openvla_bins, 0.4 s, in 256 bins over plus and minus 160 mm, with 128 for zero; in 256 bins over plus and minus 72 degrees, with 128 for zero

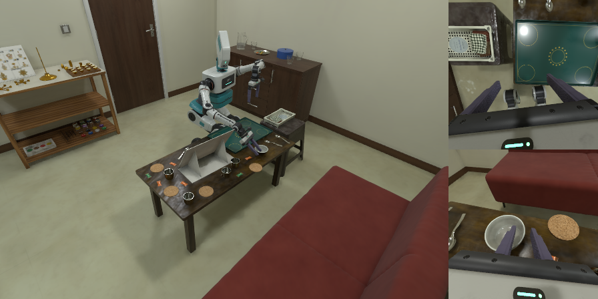R 270 19 2001, 65 75 12, -58 59 -56, 40. L 258 -461 2277, -2 81 59, -59 47 -66, 128. Base. Camera 1245, 2 -81 -59

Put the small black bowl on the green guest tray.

128 132 131 128 128 128 0 128 128 128 128 128 128 255 128 128 128
